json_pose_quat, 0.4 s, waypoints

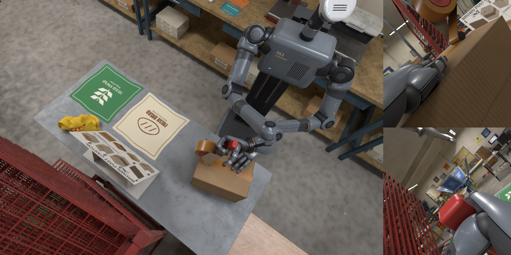R 719 -130 469, 95 -32 0, -31 -95 8, 13, tips 18 5 122, 24 34 75, 6 34 76, -12 29 74. L 566 -2 160, 35 -15 -92, -85 36 -38, 28, tips 58 -103 73, 33 -143 96, 6 -153 101, -22 -144 97. Base. Camera 1022 -149 1299, -40 -13 -91, -45 89 7
{"right": {"position": [0.719, -0.130, 0.469], "rotation": [0.142, 0.703, -0.084, 0.692], "gripper": 0.013, "thumb": [0.018, 0.005, 0.122], "index": [0.024, 0.034, 0.075], "middle": [0.006, 0.034, 0.076], "ring": [-0.012, 0.029, 0.074]}, "left": {"position": [0.566, -0.002, 0.160], "rotation": [0.109, -0.540, 0.819, -0.163], "gripper": 0.028, "thumb": [0.058, -0.103, 0.073], "index": [0.033, -0.143, 0.096], "middle": [0.006, -0.153, 0.101], "ring": [-0.022, -0.144, 0.097]}, "base": [0.000, 0.000, 0.000]}

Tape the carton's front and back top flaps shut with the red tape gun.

{"right": {"position": [0.719, -0.123, 0.467], "rotation": [0.140, 0.705, -0.087, 0.690], "gripper": 0.011, "thumb": [0.019, 0.006, 0.123], "index": [0.024, 0.034, 0.072], "middle": [0.006, 0.034, 0.072], "ring": [-0.012, 0.029, 0.069]}, "left": {"position": [0.565, -0.002, 0.153], "rotation": [0.099, -0.542, 0.822, -0.148], "gripper": 0.027, "index": [0.032, -0.138, 0.101], "middle": [0.006, -0.153, 0.098]}, "base": [0.000, 0.000, 0.001]}
